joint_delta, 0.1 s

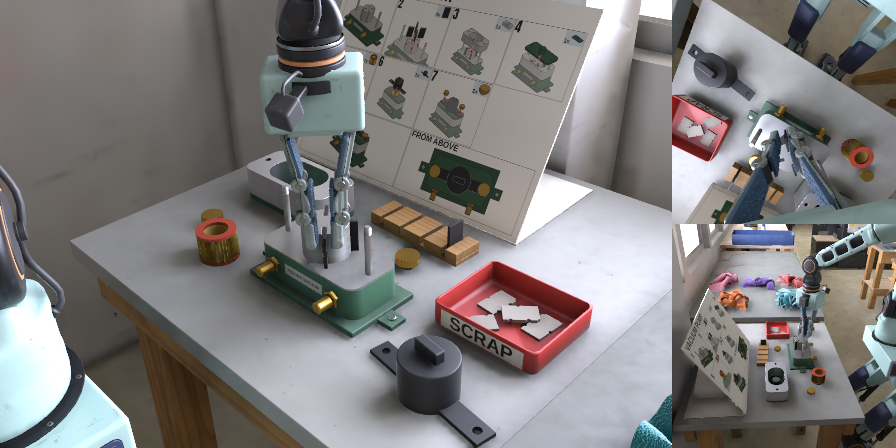R joints -69 27 -87 126 33 56 98, 382 -27 106, 1 0 -100, -71 70 -1, 14. Torso joints 279. Camera -55 -538 513, 57 64 -51, 73 -68 -5

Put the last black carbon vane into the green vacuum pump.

R480476476456455543476500
